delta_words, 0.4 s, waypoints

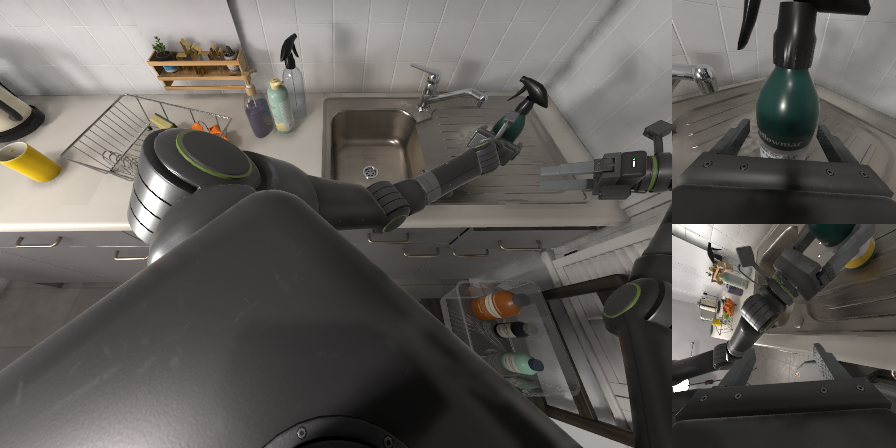R 466 397 317, -74 57 37, 65 74 16, 82. L 489 480 537, 65 31 69, 73 0 -69, 96. Camera 572, 0 89 46, 100 0 0

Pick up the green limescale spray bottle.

R left 1 L right 9 down 2 away 8 tipaway 0 close 35
